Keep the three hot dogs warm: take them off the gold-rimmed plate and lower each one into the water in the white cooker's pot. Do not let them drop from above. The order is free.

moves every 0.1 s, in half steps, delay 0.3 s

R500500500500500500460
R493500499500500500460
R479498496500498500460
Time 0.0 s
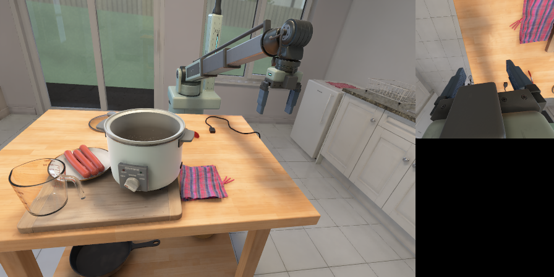C528 R556561412500600500404500473094e548512434

R455496490499496498500
R429492485500492496500
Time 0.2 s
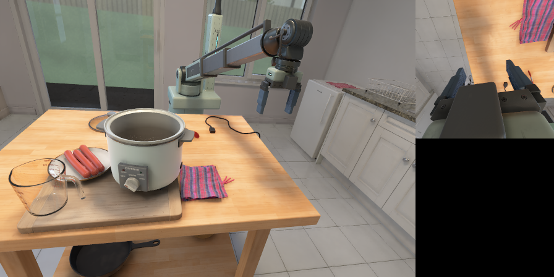C528 R556561412500600500404500473094e548512434

R406490481500490496460
R397490479499488496460
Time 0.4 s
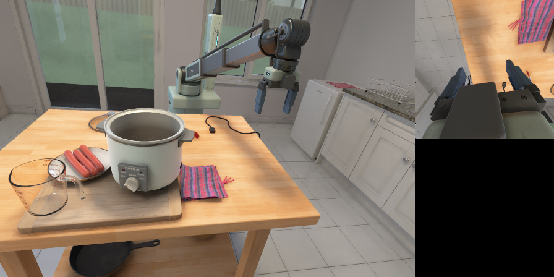C528 R553561411500600500404500472089e546512433

R394490478499486496463
R394490478499486496500
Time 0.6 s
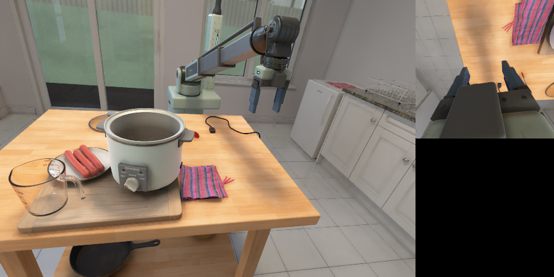C528 R545560409502600500405502469071e539511432

R390492477499484496500
R392494478499484496500
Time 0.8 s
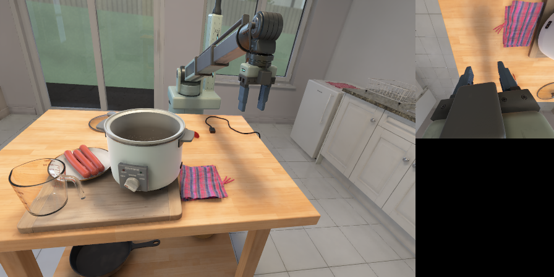C528 R534559407503600500407503465053e528510430

R392496476499484496500
R394498478499484496500
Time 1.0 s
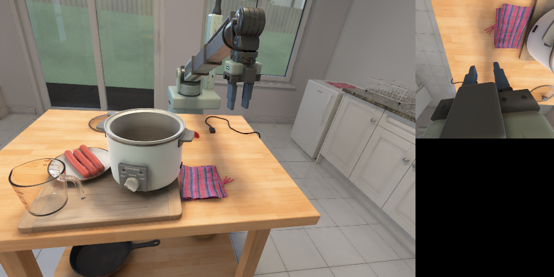C528 R520558404505600499409505458030e512509427

R392498478499482496500
R392500478499482496500
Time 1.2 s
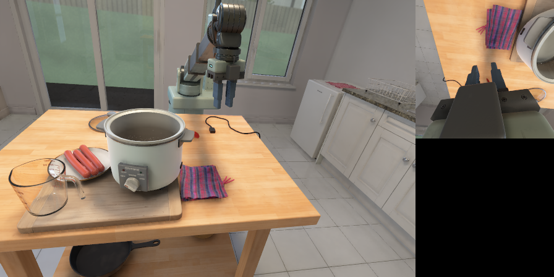C528 R511557402507600499411506454029e507509426

R392500476499484496500
R392500476497484499500
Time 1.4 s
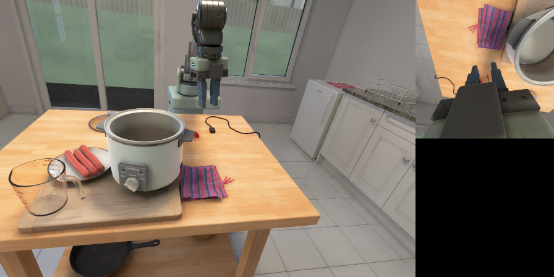C528 R497557399509600499415507447029e490509423

R392500476497484499500
R392500478497484499500
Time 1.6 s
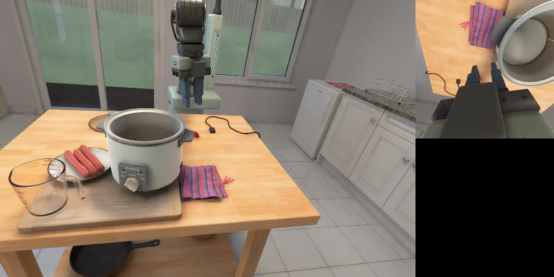C528 R488557398510599499418508443029e484509422

R392500478497486499500
R390500477497486499500
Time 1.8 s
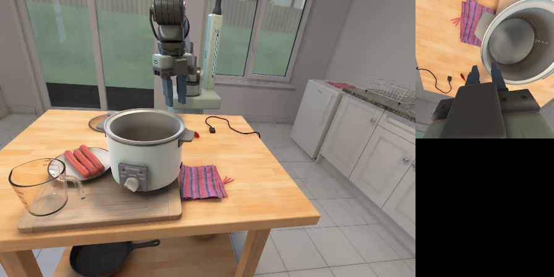C528 R477557395511599499422508438029e474509420

R392500476497486499500
R392500476497488499500
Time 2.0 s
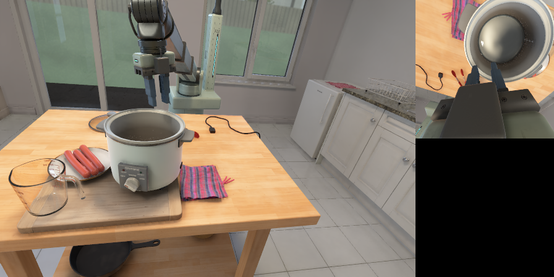C528 R465557393512599499425508434029e463509417

R401500479500492500500
R413502483501494502500
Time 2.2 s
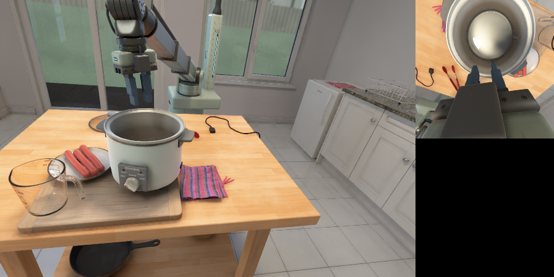C528 R451557390513599498430508429029e447509414

R435500487
R458500491
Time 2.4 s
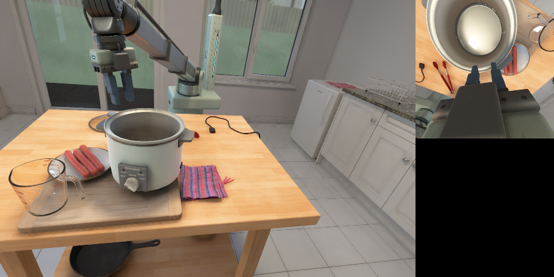C528 R442557388513599498432508427029e441508413

R479500496
hold
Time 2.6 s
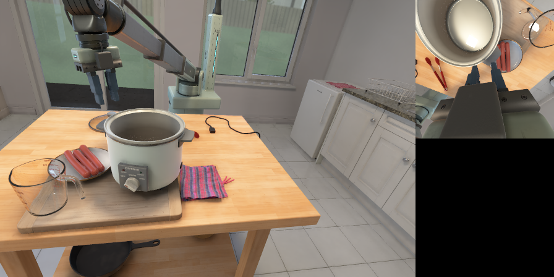C528 R434557387512599499433508426029e433508411

R498500501
hold
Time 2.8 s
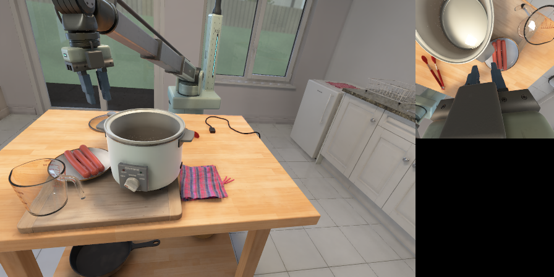C528 R430557386512599499433508426029e428508409

hold
R495502498
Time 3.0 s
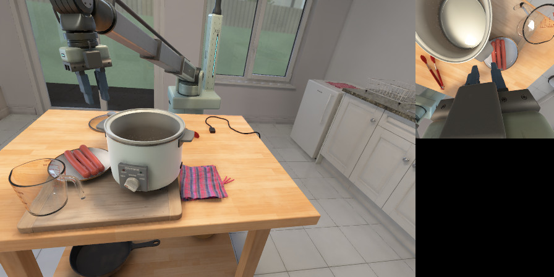C528 R430557386512599499433507426029e428508409

R485508495
R467522492502500499500
R450538488504500499500
R444558484506500500500
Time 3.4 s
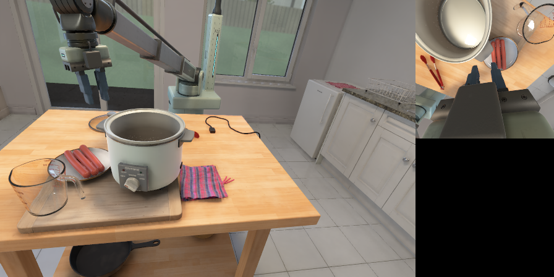C528 R429557385512599499433507426029e426509409

R447576485508498499500
R455588490511498500500
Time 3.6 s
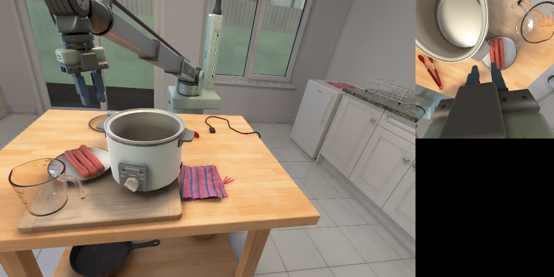C528 R426559385512599499433508426029e424510408

R467594494511500500500
R483592496510500498500
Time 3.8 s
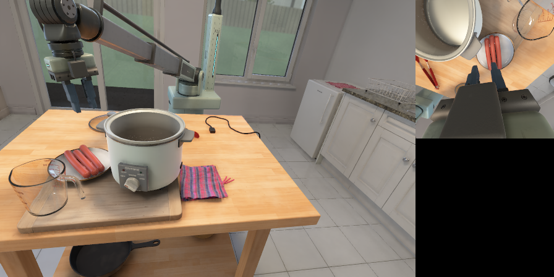C528 R420565383513599501433510426029e419515405

R489578500508500499500
R496554501506500500500
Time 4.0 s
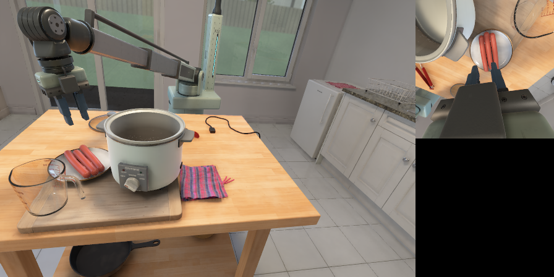C528 R415574382513599505434513426029e414523402

R498538501
R500518500502500499500
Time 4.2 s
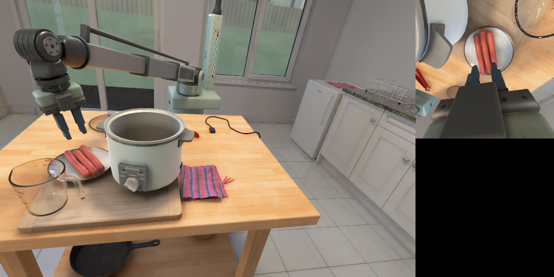C528 R413584382514599509434516427029e412533400

hold
hold
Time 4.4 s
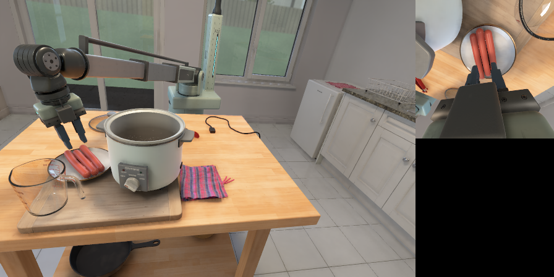C528 R413590382514598511434518427029e411539399

R500502500
R500510500
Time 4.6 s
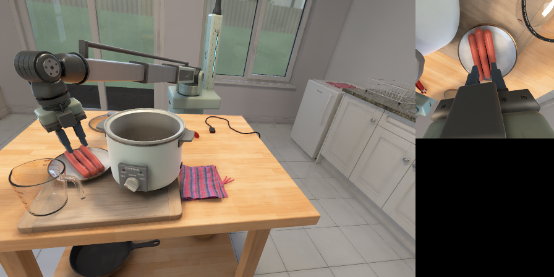C528 R412593382514598512434518427029e411541398

R499520498502498499500
R500534500504498500500
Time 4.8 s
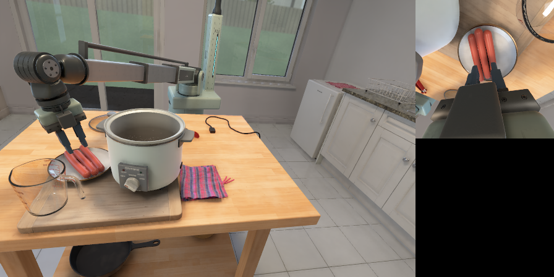C528 R413593382514598512434519427029e411541398

R501544502506498500500
R503540503
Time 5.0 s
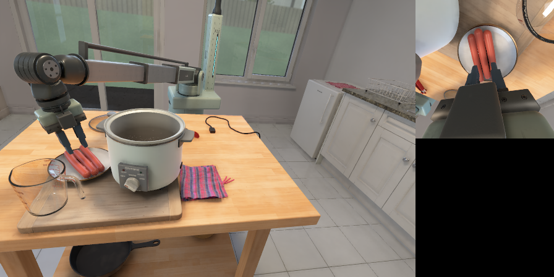C528 R413593382514598512434519427029e411542398

R503532503504498499500
R503520501
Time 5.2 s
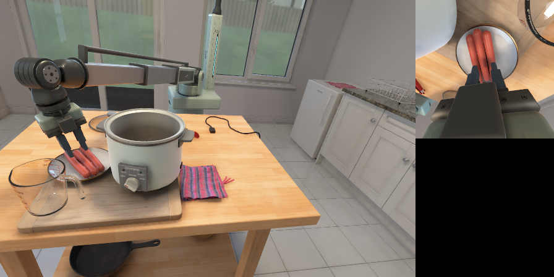C528 R412597382514598514435520427029e411545397

R499512498
R495508493
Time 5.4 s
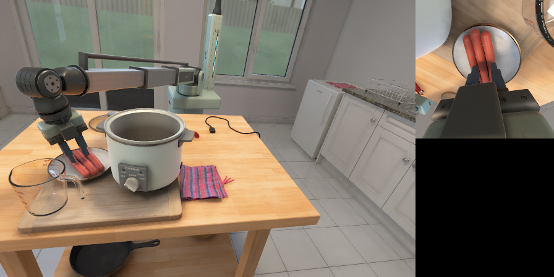C528 R413601382514598516435521427029e411549397

R492506490
R489506487
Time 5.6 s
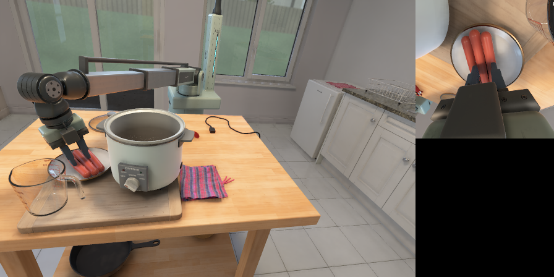C528 R413603382515597517436522427029e411551396

R488506485
R488508485498500501500
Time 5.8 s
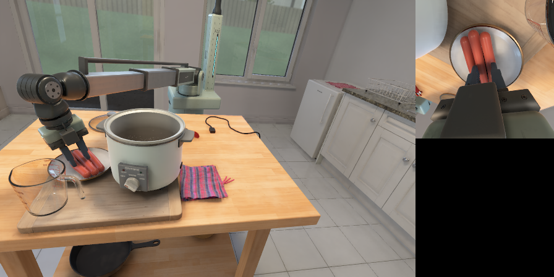C528 R412604381515598517436522427029e410552395

R489510489493500505500
R493512492489500511500
